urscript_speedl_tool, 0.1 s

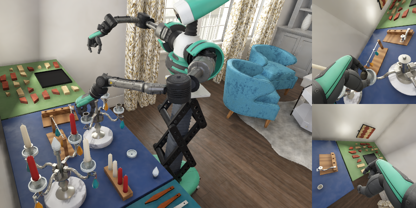R -347 475 1348, -1 100 -5, -96 0 29, 24, tips 15 20 124, 15 74 125, 6 44 74, -10 41 66, -22 40 59. L -284 628 871, 2 100 3, 100 -2 3, 13, tips 16 -27 124, 15 -66 125, 7 -45 63, -10 -42 56, -22 -42 51. Base. Camera 891, 5 52 85, 100 -9 0

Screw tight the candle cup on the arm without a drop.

speedl(in_tool([0.000, 0.000, 0.000, 0.00, 0.00, 0.00]), a=5) # right
rq_move(192) # right
set_thumb([0.000, 0.000, 0.000]) # right
set_index([0.000, 0.000, 0.000]) # right
set_middle([0.000, 0.000, 0.000]) # right
set_ring([0.000, 0.000, 0.000]) # right
set_little([0.000, 0.000, 0.000]) # right
speedl(in_tool([-0.003, -0.007, 0.007, 0.01, -0.02, 1.53]), a=5) # left
rq_move(255) # left
set_thumb([0.000, 0.000, 0.000]) # left
set_index([0.000, 0.000, 0.000]) # left
set_middle([0.000, 0.000, 0.000]) # left
set_ring([0.000, 0.000, 0.000]) # left
set_little([0.000, 0.000, 0.000]) # left
set_base([0.000, 0.000, 0.00])
